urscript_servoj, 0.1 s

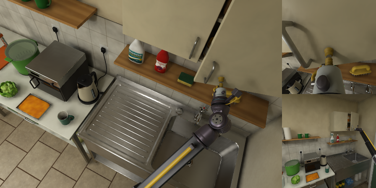R joints 71 124 276 290 67 -46 -51, 503 -916 839, 86 -48 15, -49 -87 0, 40. Torso joints 632. Camera 152 -397 1465, 49 -23 -84, -32 -94 7
servoj([1.2355, 2.1564, 0.276, 0.290, 1.1629, -0.7991, -0.8845])
rq_move(0)
set_torso([0.632])

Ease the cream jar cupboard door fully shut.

servoj([1.2039, 2.1502, 0.279, 0.293, 1.0657, -0.7016, -0.8331])
